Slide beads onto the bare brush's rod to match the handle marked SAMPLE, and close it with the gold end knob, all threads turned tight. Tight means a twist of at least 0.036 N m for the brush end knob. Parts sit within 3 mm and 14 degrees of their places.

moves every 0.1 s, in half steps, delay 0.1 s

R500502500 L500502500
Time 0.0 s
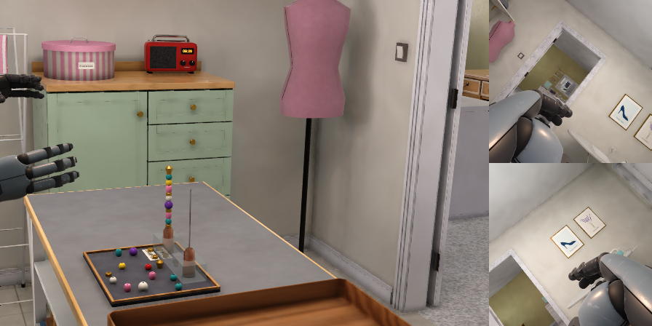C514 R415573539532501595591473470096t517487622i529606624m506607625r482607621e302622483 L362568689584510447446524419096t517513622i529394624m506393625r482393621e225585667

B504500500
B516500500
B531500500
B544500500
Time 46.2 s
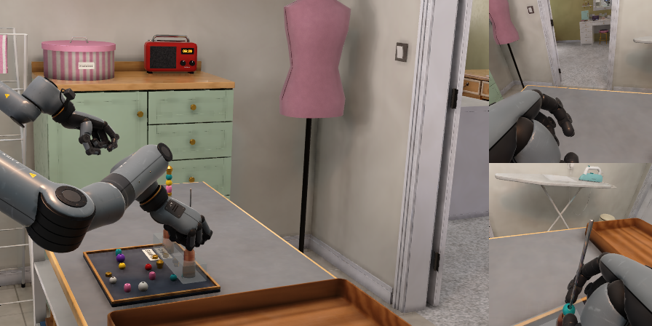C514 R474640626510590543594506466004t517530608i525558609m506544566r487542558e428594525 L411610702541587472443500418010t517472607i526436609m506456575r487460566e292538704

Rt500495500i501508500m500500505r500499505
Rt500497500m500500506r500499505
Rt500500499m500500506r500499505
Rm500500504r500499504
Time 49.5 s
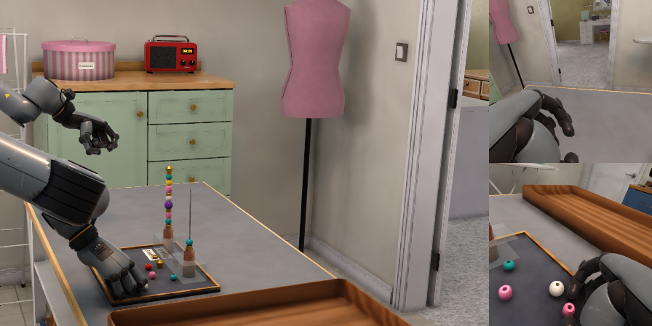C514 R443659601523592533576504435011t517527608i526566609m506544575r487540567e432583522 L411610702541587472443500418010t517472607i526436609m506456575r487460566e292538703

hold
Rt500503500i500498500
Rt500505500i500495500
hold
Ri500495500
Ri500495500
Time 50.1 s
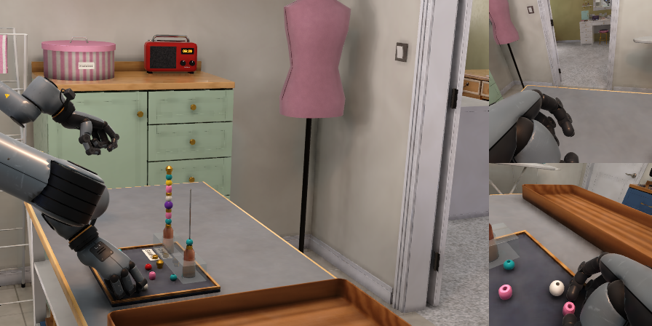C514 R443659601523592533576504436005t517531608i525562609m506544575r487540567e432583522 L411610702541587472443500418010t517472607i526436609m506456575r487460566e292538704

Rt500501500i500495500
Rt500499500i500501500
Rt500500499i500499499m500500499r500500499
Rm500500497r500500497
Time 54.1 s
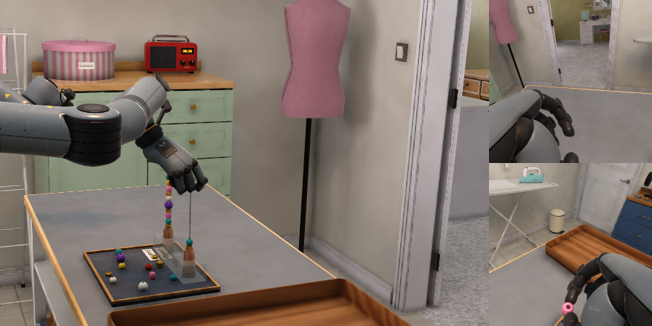C514 R474608625526590536570508429001t517532608i525557609m506544568r487541560e438562537 L411610702541587472443500418010t517472607i526436609m506456575r487460566e292538703

R500510500
R500522500
R500540500
R501556502e497532502
R501572502
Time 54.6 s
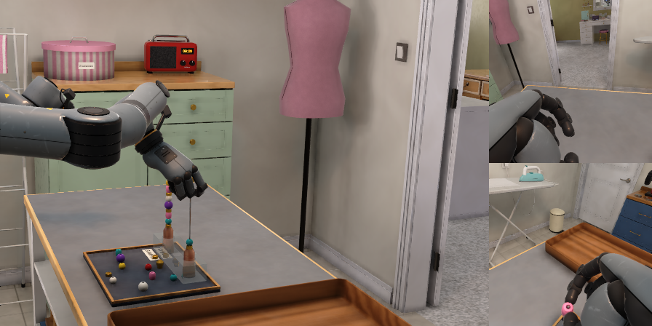C514 R474613625526590536570508429001t517532608i525557609m506544568r487541560e438564537 L411610702541587472443500418010t517472607i526436609m506456575r487460566e292538703

R498582501
R498574501
R498562501
R499544498
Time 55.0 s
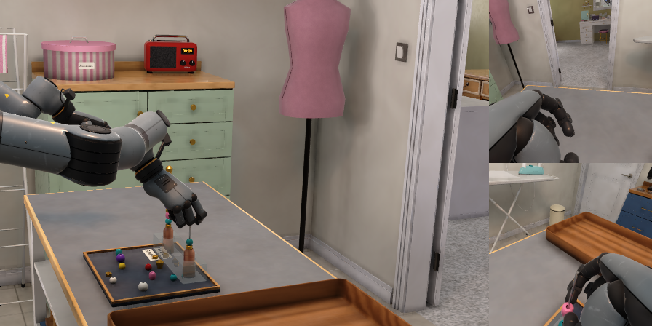C514 R474629625526590536570508429001t517532608i525557609m506544568r487541560e437572539 L412610702541587472443500418010t517472607i526436609m506456575r487460566e292538704

R499528498t500502500m500500501r500500501
R500514500t500501500i500499500m500500501r500500501
R500506500t500499500i500501500m500500499r500500499
Rt500499500i500502500m500500499r500500499
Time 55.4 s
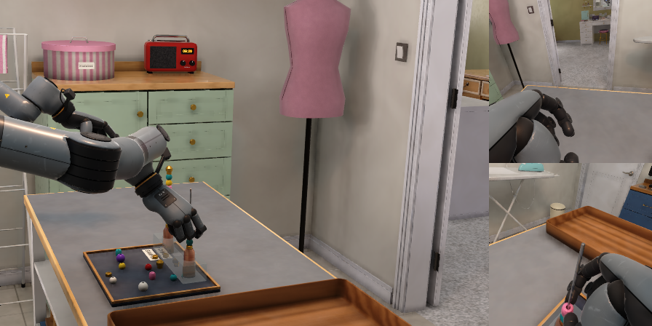C514 R474636625526590536570508429002t517532608i525556609m506544569r487541561e437574539 L411610702541587472443500418010t517472607i526436609m506456575r487460566e292538704

Rt500498500i500502500
Rt500497500i500503500
Rt501494500i501507500m500500501r500500501
Ri501508499m500500504r500499504
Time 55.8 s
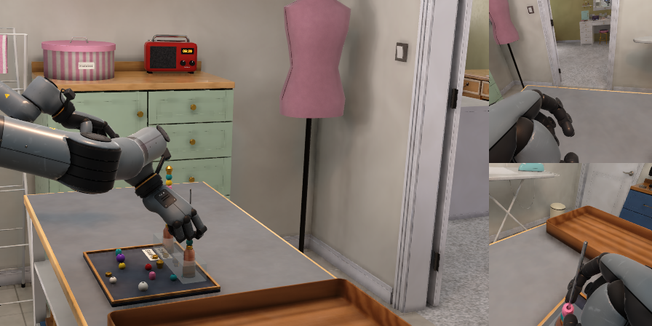C514 R474636625526590536570508429005t517530608i525559610m506544568r487541560e437574539 L411610702541587472443500418010t517472607i526436609m506456575r487460566e292538704

Rt500498500m500500505r500499505
Rm500500505r500499505
Rm500500504
hold
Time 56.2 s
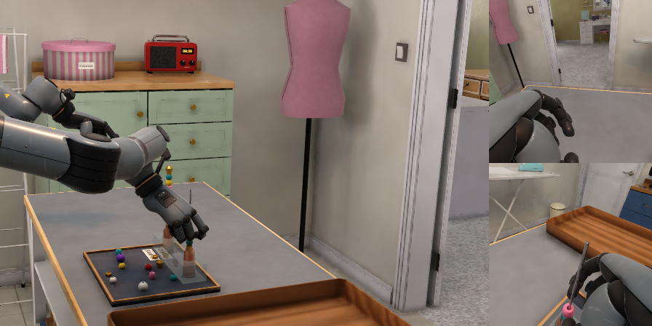C514 R474636625526590536570508429012t517526608i526567609m506544572r487540565e437574539 L411610702541587472443500418010t517472607i526436609m506456575r487460566e292538704

R499502498r500500501
R491500495500502500500
R481500492498504501500
R466502502497510502500
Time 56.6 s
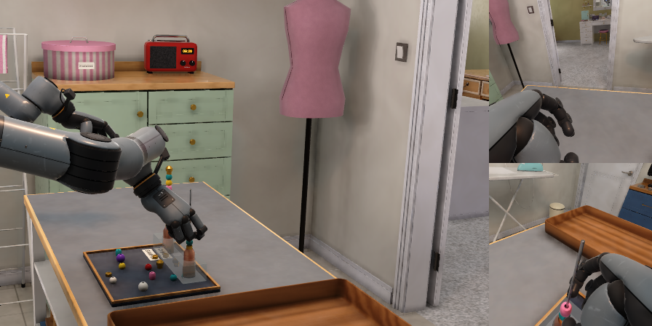C514 R472636624526590536570508429012t517526608i526567609m506544575r487540567e437574539 L412610702541587472443500418010t517472607i526436609m506456575r487460566e292538704

R450506517495516504500t501501499i500498500e500502541
R441514539492522503500t501502499e498490581
R439520558491530505500t500501500e490482610
R445522566491532507500t500501500e477484623
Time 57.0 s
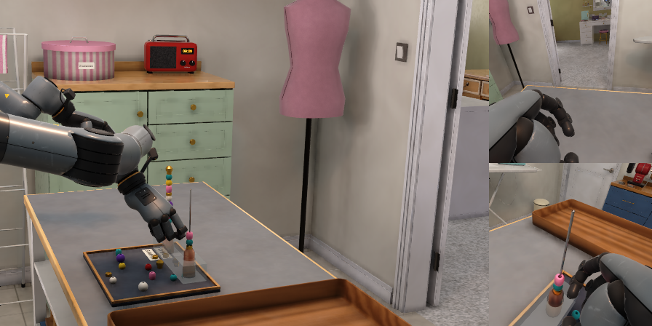C514 R461638629528592528559507419010t518527607i526565609m506544575r487540567e436574548 L412610702541587472443500418010t517472607i526436609m506456575r487460566e292538704

R451526567491532507500t500503499i500498499m500500497r500500497e463496621
R457534568489532506500t500500499i500499500m500501500r500501500e446506619
R463538565491530505500t500499500i500500501m500500501r500500501e433516615
R474542554494526505500i500501501
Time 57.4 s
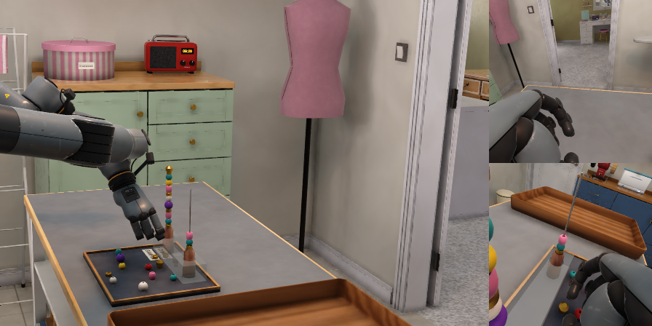C514 R451644644529595514536502407009t518529607i526564608m506544574r487541565e428573575 L411610702541587472443500418010t517472607i526436609m506456575r487460566e292538703

R487546538495518504500
R498538520498510501500
R504528505500506500500
hold
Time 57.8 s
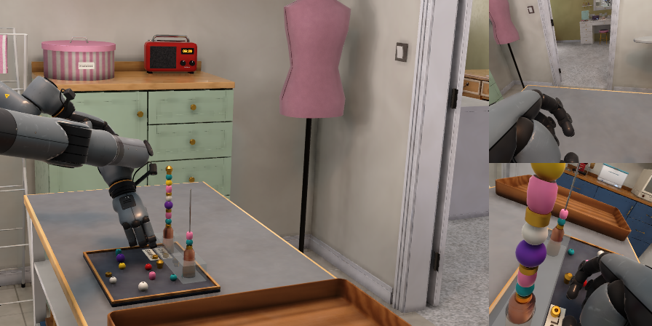C514 R448652651529596507524500403010t517528607i526565609m506544575r487540567e414578592 L411610702541587472443500418010t517472607i526436609m506456575r487460566e292538703

R503506500
hold
hold
R509508495
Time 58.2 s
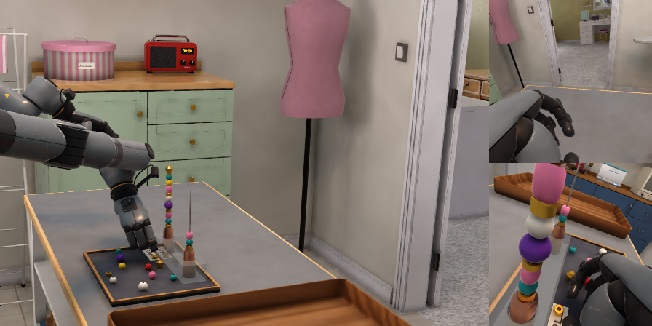C514 R449654651529596507524500403010t517528607i526565609m506544575r487540567e412579593 L411610702541587472443500418010t517472607i526436609m506456575r487460566e292538703

R515516490
R515522493
R509524498
R503520500
